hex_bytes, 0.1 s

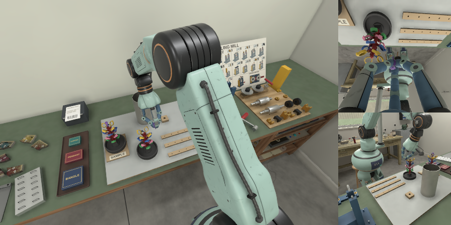R -59 549 444, 23 89 -40, 96 -27 -5, 0, tips 0 -8 146, 5 3 146, -6 4 146. Base. Camera 736, 0 73 68, 100 0 0

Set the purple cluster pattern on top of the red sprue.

7C37A07BE7CE8536CCFFF800800800800800800800800800800800800
